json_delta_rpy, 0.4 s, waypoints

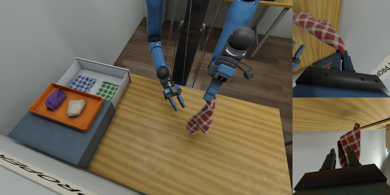R 490 72 169, 69 67 -29, -70 72 0, 37. L 561 159 419, 72 -18 -67, 68 1 73, 10. Base. Camera 909 60 885, -49 -22 -84, -35 94 -4

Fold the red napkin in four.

{"right": {"position": {"x": 29.3, "y": 0.0, "z": 19.7}, "rotation": {"roll": 0.8, "pitch": -0.6, "yaw": 11.3}}, "left": {"position": {"x": 0.3, "y": 0.5, "z": -0.4}, "grip": 0.08}, "base": {"forward": -0.2, "left": 0.0, "turn_left": 0.0}}
